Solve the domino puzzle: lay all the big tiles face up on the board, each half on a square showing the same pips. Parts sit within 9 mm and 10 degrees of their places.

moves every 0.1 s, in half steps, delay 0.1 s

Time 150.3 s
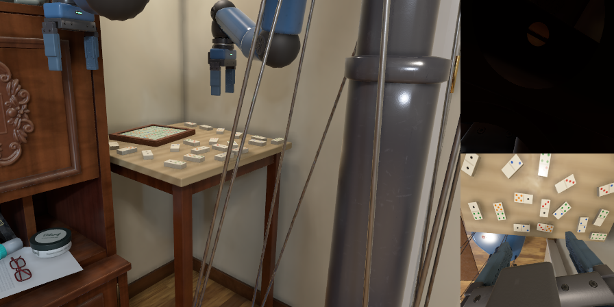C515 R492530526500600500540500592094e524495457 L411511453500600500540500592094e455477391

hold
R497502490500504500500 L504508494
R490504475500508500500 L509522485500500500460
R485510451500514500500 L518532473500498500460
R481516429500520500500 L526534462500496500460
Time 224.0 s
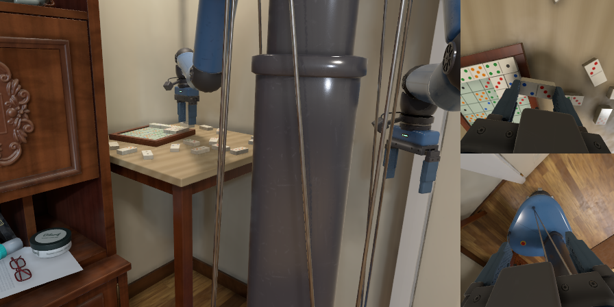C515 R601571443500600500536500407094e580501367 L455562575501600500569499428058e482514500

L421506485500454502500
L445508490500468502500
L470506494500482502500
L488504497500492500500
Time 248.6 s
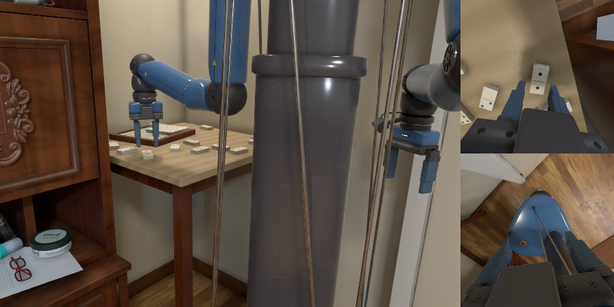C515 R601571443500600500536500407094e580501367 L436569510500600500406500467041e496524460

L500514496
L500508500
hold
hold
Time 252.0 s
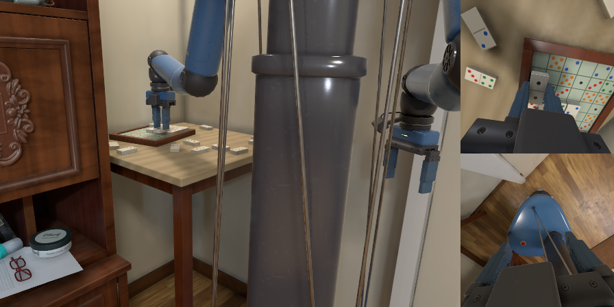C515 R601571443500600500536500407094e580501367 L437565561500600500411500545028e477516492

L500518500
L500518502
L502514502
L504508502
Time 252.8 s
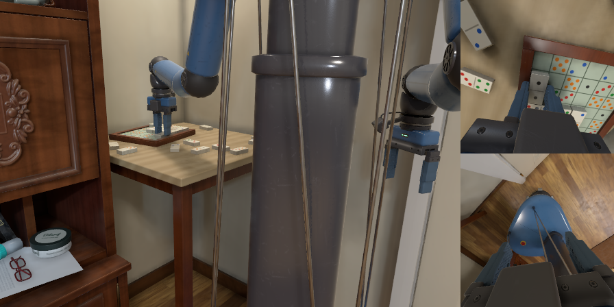C515 R601571443500600500536500407094e580501367 L438570561500600500411500545036e477517491

L500500500
hold
L500496498
L500488498
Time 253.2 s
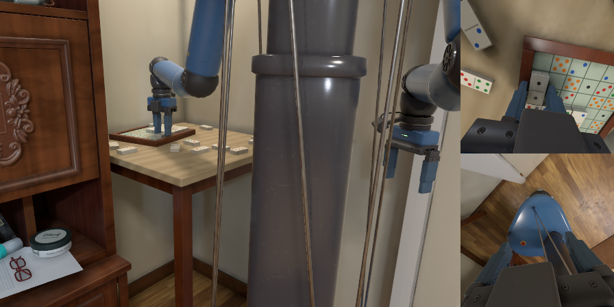C515 R601571443500600500536500407094e580501367 L438570561500600500411500545034e477517491

L502482500500502500500
L516482503500512500500
L536484506500524500507
L563490508500538500500
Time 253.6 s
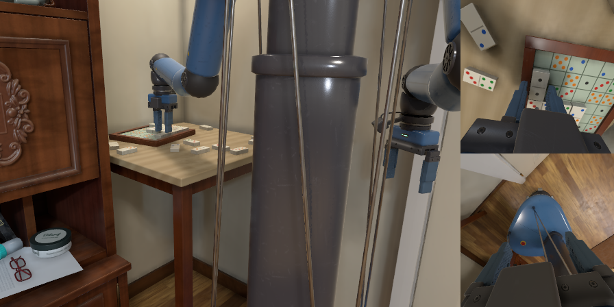C515 R601571443500600500536500407094e580501367 L440567561500600500413500549034e478517491

L585494510500554500500
L605496513500566500500
L617498514500574500500
L619500516500578500500
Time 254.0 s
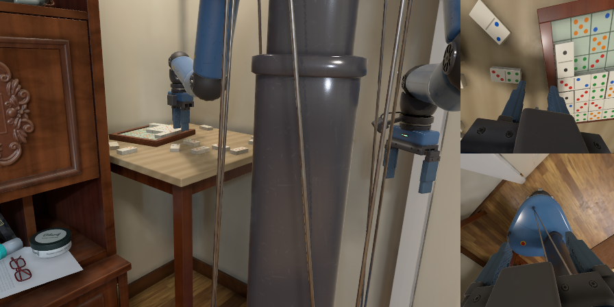C515 R601571443500600500536500407094e580501367 L458565563500600500438500578041e484519489

L619500516500578498500
L621500516500576498500
L621500516500576500500
L621500516500578500500
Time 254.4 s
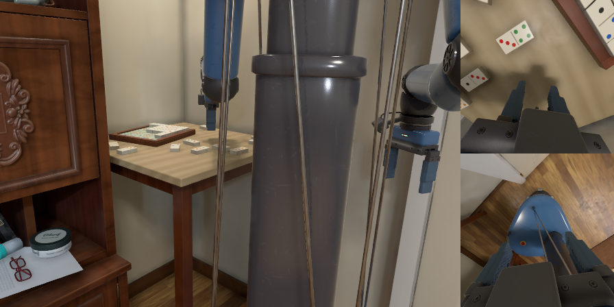C515 R601571443500600500536500407094e581501367 L484565567500600500493500600041e492519488

L619500516500578498500
L615502514500574498500
L609506515500568498500
L587514512500556498500
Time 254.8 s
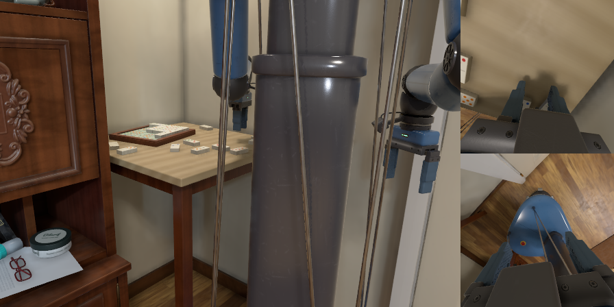C515 R601571443500600500536500407094e580501367 L511566570500600500550500587041e499518492

L563520508500540500500
L534520506500522500500
L512516501500510498500
L502512500
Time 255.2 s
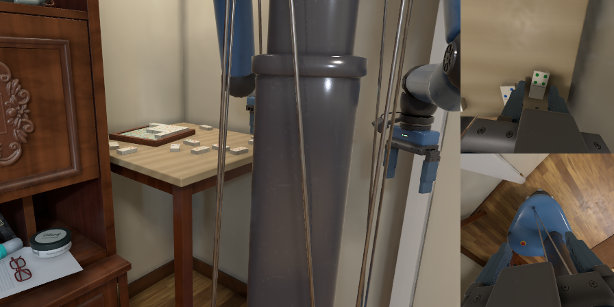C515 R601571443500600500536500407094e580501367 L526570572499600500575501566041e504516495

L500508500
hold
hold
hold
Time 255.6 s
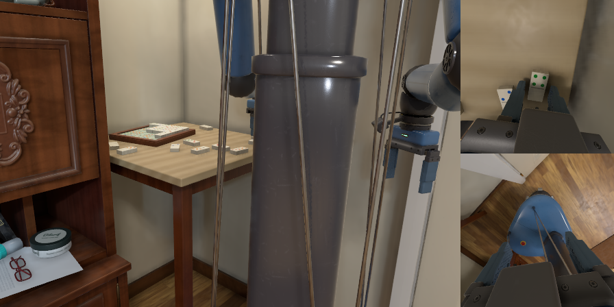C515 R601571443500600500536500407094e580501367 L526572572500600500576500565041e504516495

L500506500
L500512500500500500495
L500510500
L500506500500500500483
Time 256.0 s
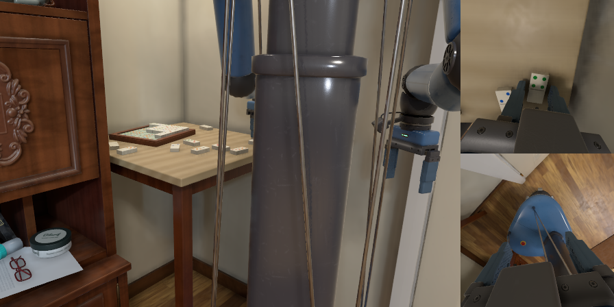C515 R601571443500600500536500407094e580501367 L526573572500600500576500565041e504516495

hold
hold
hold
L500498500
L500486500500500500494
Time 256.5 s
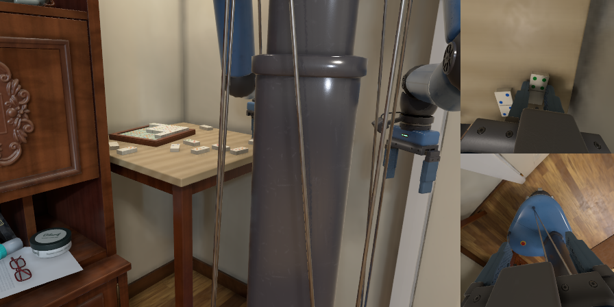C515 R601571443500600500536500407094e580501367 L526574572500600500576500565028e504516495

L498470500
L484458497500506500500
L466454496500512500500
L441462494500520500500
